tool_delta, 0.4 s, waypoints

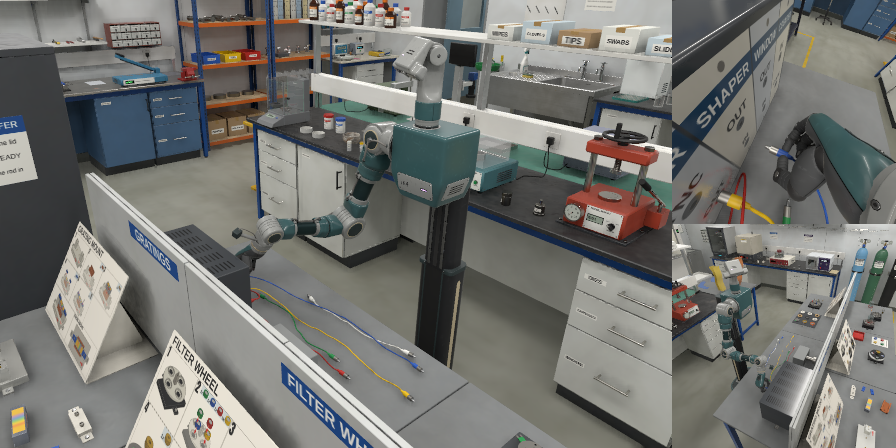R -309 905 1478, -19 91 -36, -58 19 79, 0, tips 18 36 106, 19 56 108, 6 45 62, -11 44 55, -22 42 50. Base. Camera 946, 0 42 91, 100 -1 0

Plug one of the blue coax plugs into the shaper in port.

R508499504501498498500t501509495i502490493m500500501r500500501l500500501 B500500500
